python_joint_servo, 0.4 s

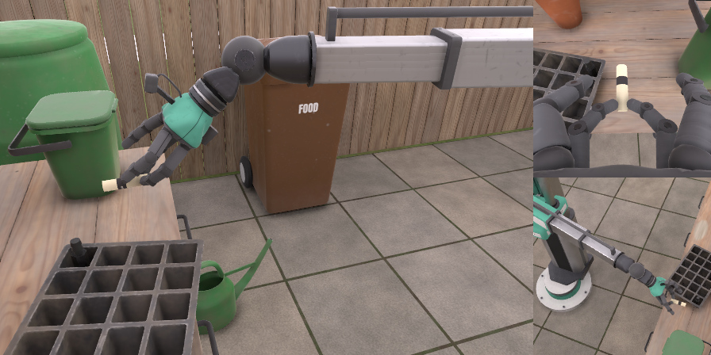R joints -76 183 180 16 -43 69, 260 1003 145, 0 76 -65, 100 0 0, 103, tips 18 -44 147, 18 75 145, -18 13 145, -18 -13 145. Torso joints 836. Camera -356 969 471, 82 -25 -51, -29 -96 0
arm.servo_j([-1.319, 0.183, 0.180, 0.279, -0.747, 1.199])
arm.gripper.move(0.103)
arm.move_thumb(0.018, -0.044, 0.147)
arm.move_index(0.018, 0.075, 0.145)
arm.move_middle(-0.018, 0.013, 0.145)
arm.move_ring(-0.018, -0.013, 0.145)
torso.move(0.836)

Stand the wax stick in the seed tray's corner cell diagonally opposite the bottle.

arm.servo_j([-1.322, 0.181, 0.178, 0.282, -0.745, 1.103])
arm.move_thumb(0.018, -0.045, 0.146)
arm.move_middle(-0.018, -0.001, 0.140)
arm.move_ring(-0.018, 0.001, 0.140)
